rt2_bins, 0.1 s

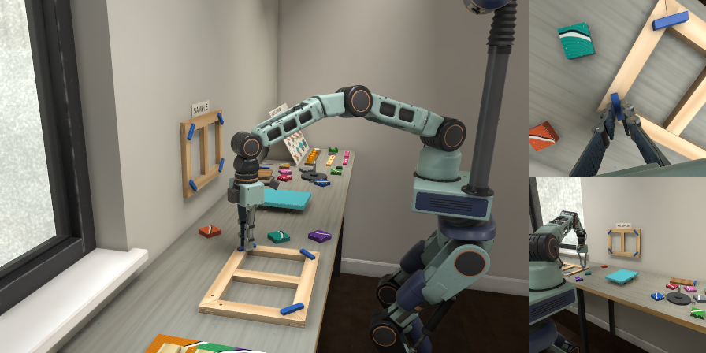R 529 464 838, -1 1 -100, -79 62 1, 13. Base. Camera 108 1504 1362, 32 -90 -28, -94 -34 1

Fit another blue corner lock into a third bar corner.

0 128 128 128 128 128 128 242 128 128 128
